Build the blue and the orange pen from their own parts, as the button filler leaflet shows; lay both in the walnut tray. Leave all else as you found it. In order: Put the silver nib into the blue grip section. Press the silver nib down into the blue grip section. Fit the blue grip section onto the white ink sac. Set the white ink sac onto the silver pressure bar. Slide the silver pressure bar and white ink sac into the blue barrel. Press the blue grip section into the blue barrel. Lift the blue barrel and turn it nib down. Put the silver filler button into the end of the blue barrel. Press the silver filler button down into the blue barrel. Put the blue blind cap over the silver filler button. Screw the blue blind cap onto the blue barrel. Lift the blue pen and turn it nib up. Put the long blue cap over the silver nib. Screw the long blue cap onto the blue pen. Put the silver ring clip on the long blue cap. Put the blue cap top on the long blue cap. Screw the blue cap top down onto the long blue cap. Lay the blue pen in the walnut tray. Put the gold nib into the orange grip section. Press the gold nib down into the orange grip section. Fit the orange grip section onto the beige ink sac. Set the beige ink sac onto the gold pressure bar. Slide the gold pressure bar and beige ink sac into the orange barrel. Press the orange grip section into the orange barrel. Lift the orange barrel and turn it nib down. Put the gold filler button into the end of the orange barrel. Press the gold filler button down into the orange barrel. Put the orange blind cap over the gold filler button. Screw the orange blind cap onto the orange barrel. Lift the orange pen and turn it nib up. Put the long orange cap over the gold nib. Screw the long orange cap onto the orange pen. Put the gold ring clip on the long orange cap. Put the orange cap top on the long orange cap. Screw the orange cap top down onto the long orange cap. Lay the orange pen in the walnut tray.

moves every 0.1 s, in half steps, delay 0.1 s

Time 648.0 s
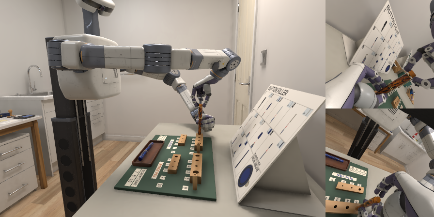C512 R540540459496600503417495556019t515530624i524564626m507563625r490541566l478539559e494492410 L541563460442499418419492558009t515466625i524443626m507442625r490457556l478459551e511510560

Rt500504500i500494500m500495500
Rt500506500i500494500m500495500
Ri500494500m500495500
Rt500501500i499497500m500499500
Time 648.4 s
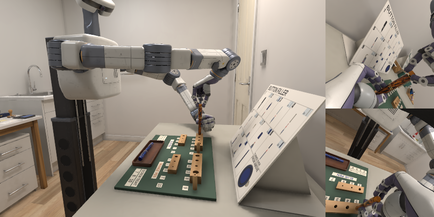C512 R540540459496600502417496556010t515533625i524558626m507558626r490541566l478539559e494492410 L541563460442499418419492558009t515466625i524443626m507442625r490457556l478459551e511510560

Rt500506498i499498499m499498499
Rt501511496i498496498m499497498r500500497l501501498
Rt501514495i499495497m499495497
Rt501512496r500500497l501501497
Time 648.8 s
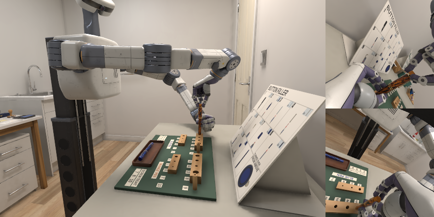C512 R540540459496600502417496556008t515534624i524557626m506558625r490541564l479539558e494492410 L541563460442499418419492558009t515466625i524443626m507442625r490457556l478459551e511510560

R500500500498522500500t501512497i499492498m500494498r500500497e494496471
R500500500496566499500l500500498
R500500498496598501500r500500497l500500498e468506384
R499500496498608502500
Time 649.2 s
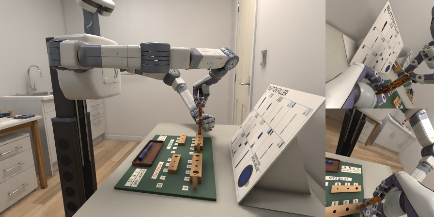C512 R540540459497600501438498578007t514535625i524556626m506557625r490541561l479540556e492492403 L541563460442499418419492558009t515466625i524443626m507442625r490457556l478459551e511510560

R498500498500610502500t502512496i498494498r500501497l500501498e454496388
R500500502500610500500
R500498502498602500500t503512496m500494497r500501497l500501498e460458426
R500498502498592502500e469440449
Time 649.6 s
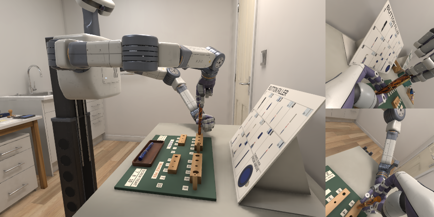C512 R540540459497600501520500598007t514535624i524556626m506557626r490542558l478541553e482489377 L541563460442499418419492558009t515466625i524443626m507442625r490457556l478459551e511510560

R500500500500582502500
R500500500500578500500r499501499l500501499
R498500500498574500500
R498500502498572502500e499472504
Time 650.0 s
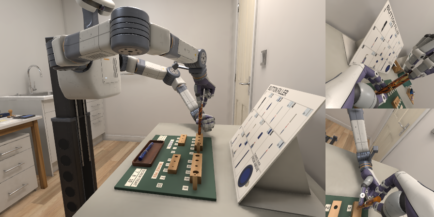C512 R540540458497600502569501572007t514535624i524556626m507557625r490542556l478542551e478476374 L541563460442499418419492558009t515466625i524443626m507442625r490457556l478459551e511510560

R500500502498576502500e509520509
R502500500498586502500e516538516
R502500498498598502500
R502500500496604501500
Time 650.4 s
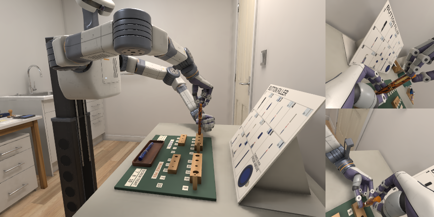C512 R540540458497600502598503520007t514535624i524556626m507557625r490542556l478542551e481480377 L541563460442499418419492558009t515466625i524443626m507442625r490457556l478459551e511510560

R502500502495610503500
R502500502495610503500t504513496r500501500e543494593
R500500502495598503500t503508498i499496499m500496499
R498498500496558501500t500502500i500499500m500499500r500500499
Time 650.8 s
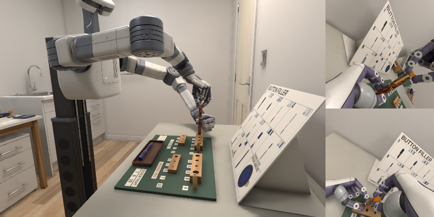C512 R540540459497600503588504453007t514534624i524556626m507557625r490543556l478542551e488480390 L541563460442499418419492558009t515466625i524443626m507442625r490457556l478459551e511510560

R498500500498522502500t499498500i500501500m500502500r500499500
Rt499497500i500503500m500504500
Rt500494499i499509499m500507499r500499501l500500501
Rt501495500i500509499m500507500r500499502l501498503
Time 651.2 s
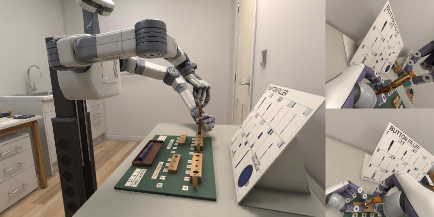C512 R540540458497600502579504439013t514532625i524558626m507560626r490542556l478542551e490480396 L541563460442499418419492558009t515466625i524443626m507442625r490457556l478459551e511510560

Rt501498500i500506499m500503500r500499506l501497504
Ri500501500r500499505l500499504
R500498500500486500500l500500503 Lt504475490i497512495
R500500500502446498500r500500502l500500503
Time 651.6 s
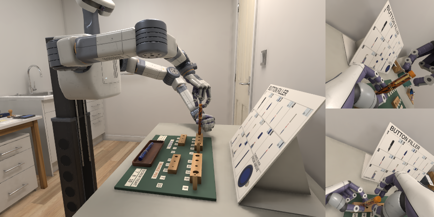C512 R540540459497600502580504440022t514528625i524565625m507565625r490541561l478540556e490480396 L541563460442499418419492558009t515466625i524443626m507442625r490457556l478459551e511510560

R500500498504408499500r500500502e467496420
R498500498504392499500r500500502
R498498498505390497500r500500502l501500501e459506421
R500500500505398497500r500500502l501500501
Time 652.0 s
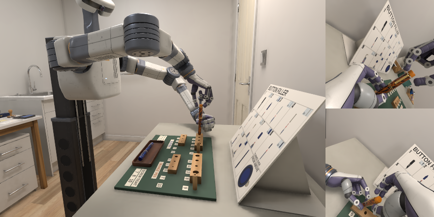C512 R540540459496600501600504500021t514529625i524565625m507565625r490540564l478540558e485480384 L541563460442499418419492558009t516466624i523443626m507442625r490457556l478459551e511510561

R500500500505406497500r500500502e470500453
R502500500505436497500
R502498498502472498500
R500500500
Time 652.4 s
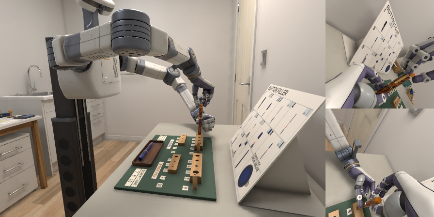C512 R540540459497600502585501553021t514529625i524565625m507565625r490540566l479540559e479480374 L541563460442499418419492558009t516466624i523443626m507442625r490457556l478459551e511510560

hold
hold
R500500498502486500500
R500500498504468501500
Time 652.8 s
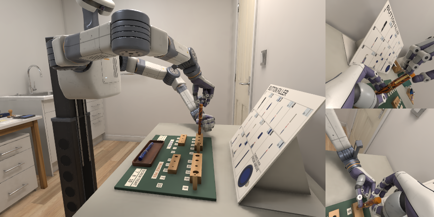C512 R540540459497600502582502557021t514529625i524565625m507565625r490540566l479540559e479481373 L541563460442499418419492558009t516466624i523443626m507442625r490457556l478459551e511510560

R500500498504448499500
R500500500504432499500
R502500498502420498500
R502500500503412496500
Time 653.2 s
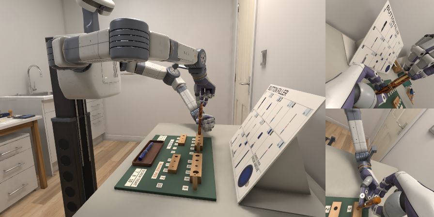C512 R540540458496600503556500583021t514529625i524565625m507565625r490540566l479540559e478485372 L541563460442499418419492558009t516466624i523443626m507442625r490457556l478459551e511510560

R500502502503408496500
R500502500505402497500
R500500500505398497500
R500500502503396496500 Lt503476491
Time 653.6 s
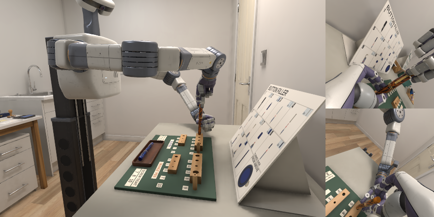C512 R540540458496600503491496600021t514529625i524565625m507564625r490540566l479540559e483494381 L541563460442499418419492558009t516466624i523443626m507442625r490457556l478459551e511510560

R500500502503398496500
R500500502503398496500e538480615
R500498500501410496500
R500498500498448498500
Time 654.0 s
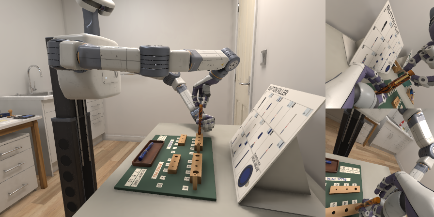C512 R540540459496600504426494567021t514529625i524565625m507564625r490540566l479540559e492495402 L541563460442499418419492558009t515466624i523443626m507442625r490457556l478459551e511510560

hold
R501500496498498500500
R501500496t501506500i500495500m500495500
hold
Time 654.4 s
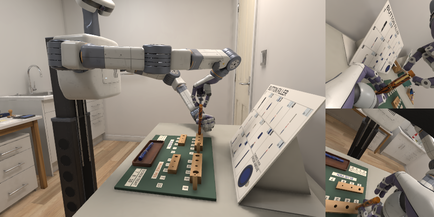C512 R540540458496600503417495555021t515529625i524565625m507564625r490540566l479540559e494493410 L541563460442499418419492558009t515466624i523443626m507442625r490457556l478459551e511510560

Rt500506500i500495500m500495500
Rt500505500i500494500m500495500 Lt503476490i499512496
Rt500500499i500494500m500495500
Rt500503499i500498499m500499499
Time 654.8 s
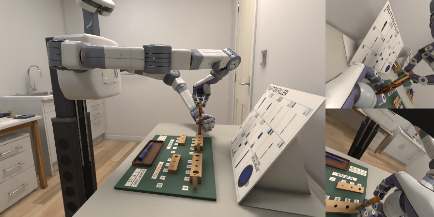C512 R540540458496600503417495556010t515534625i524559626m507558626r490540566l479540559e494493410 L541563460442499418419492558009t515466624i524443626m507442625r490457556l478459551e511510560

Rt501508498i499498499m499499499r500500499
Rt501514496i499497498m499498498r500500497l500500498
R500502500500514500500t501514496i499495498m499495498
R500502500498552502500i499493497r500500497l501500497
